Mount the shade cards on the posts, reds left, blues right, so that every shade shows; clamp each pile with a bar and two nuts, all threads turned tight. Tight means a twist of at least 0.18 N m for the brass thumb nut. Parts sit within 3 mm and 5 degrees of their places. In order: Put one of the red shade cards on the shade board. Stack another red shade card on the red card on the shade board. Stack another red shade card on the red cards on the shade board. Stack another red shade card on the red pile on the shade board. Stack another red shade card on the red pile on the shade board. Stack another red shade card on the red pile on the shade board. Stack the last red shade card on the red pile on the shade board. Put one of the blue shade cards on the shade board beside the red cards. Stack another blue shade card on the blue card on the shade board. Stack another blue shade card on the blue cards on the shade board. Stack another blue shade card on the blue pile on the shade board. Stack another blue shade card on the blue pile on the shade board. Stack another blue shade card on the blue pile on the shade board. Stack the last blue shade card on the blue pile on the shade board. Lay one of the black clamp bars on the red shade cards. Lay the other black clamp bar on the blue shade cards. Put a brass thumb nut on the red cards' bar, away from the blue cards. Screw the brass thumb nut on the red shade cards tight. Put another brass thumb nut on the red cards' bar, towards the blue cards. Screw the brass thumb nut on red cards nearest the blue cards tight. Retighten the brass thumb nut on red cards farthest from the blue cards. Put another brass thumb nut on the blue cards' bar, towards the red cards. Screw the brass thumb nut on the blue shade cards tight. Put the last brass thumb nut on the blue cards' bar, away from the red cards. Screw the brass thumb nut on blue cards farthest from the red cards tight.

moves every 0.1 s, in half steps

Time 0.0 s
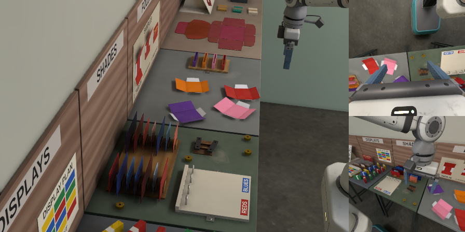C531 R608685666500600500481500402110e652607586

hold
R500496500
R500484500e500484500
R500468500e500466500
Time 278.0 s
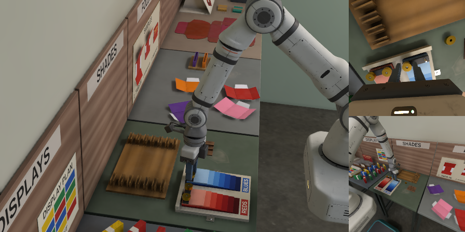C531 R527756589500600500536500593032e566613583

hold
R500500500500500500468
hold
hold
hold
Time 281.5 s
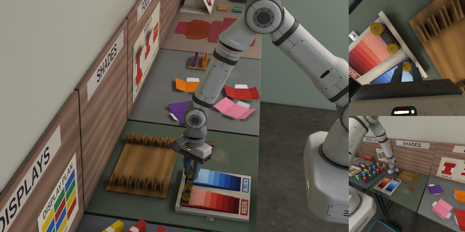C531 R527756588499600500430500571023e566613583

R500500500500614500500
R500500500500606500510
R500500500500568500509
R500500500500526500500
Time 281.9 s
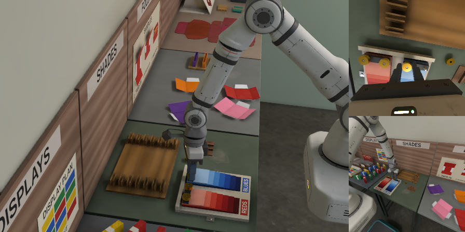C531 R527757589500600500492500600032e566613583

hold
hold
hold
R500498500500454500500
R500498500500406500500
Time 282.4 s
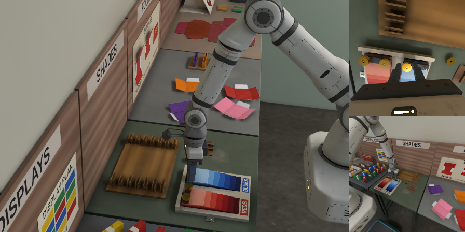C531 R527757589500600500482500598032e566613583

R502500499500386500500
R502500499500386500500
R500500500500386500500
R500500500500386500500
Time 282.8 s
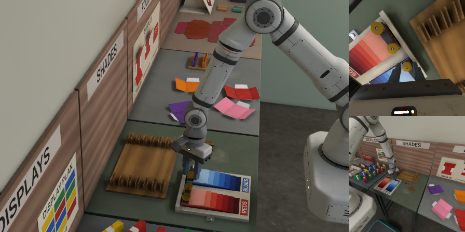C531 R527756588500600500415500553032e566613583

R500500500500386500500
R500500500500386500500
R500500500500386500500
R500500500500386500500
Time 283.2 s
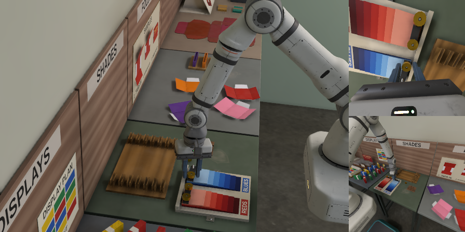C531 R527757588499600500404499473032e566613583

R500500500500386500500
R500498500500386500500
R501498502500384500500
R501500502500384500500
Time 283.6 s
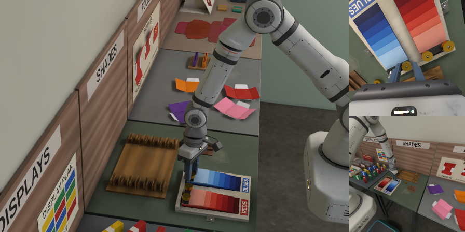C531 R527756589499600500456499410032e566613583

R500500500500386500500
R500500500500386500500
R500500500500386500500
R500500500500386500500
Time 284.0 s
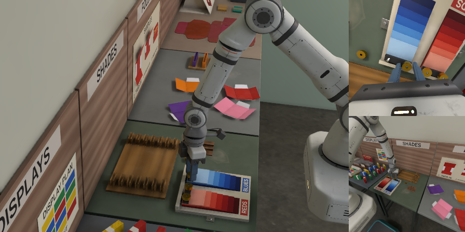C531 R527757589500600499537500407032e566614583

R500498500501386502500
R502498499501386502500
R502500499500386500500
R500500500500384500500
